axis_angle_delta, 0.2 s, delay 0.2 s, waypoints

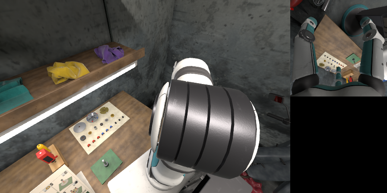R 258 -262 384, 0 0 -100, 0 100 0, 158, tips 0 -90 147, 85 -28 147, 53 73 147, -53 73 147, -85 -28 147. Base. Camera 4 137 915, 56 -43 -71, -61 -79 0

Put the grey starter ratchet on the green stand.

position: 0.0 0.1 -3.6
base: 0.0 0.0 0.0
